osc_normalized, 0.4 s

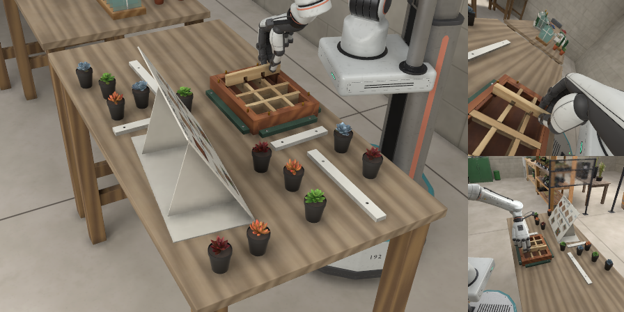R 422 209 87, 4 -5 -100, 31 -95 6, 5, tips 21 52 176, 34 78 178, 7 79 177, -14 61 80, -31 59 72. Base. Camera 749 1746 914, -11 -79 -60, -99 13 1

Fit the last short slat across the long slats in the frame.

[0.010, 0.017, -0.013, -0.014, -0.023, -0.013, 1.00, 0.000, 0.000, 0.000, 0.000, 0.000, 0.000, 0.000, 0.000, 0.000, 0.000, 0.000, 0.000, 0.000, 0.000, 0.000, 0.000, 0.000, 0.000]
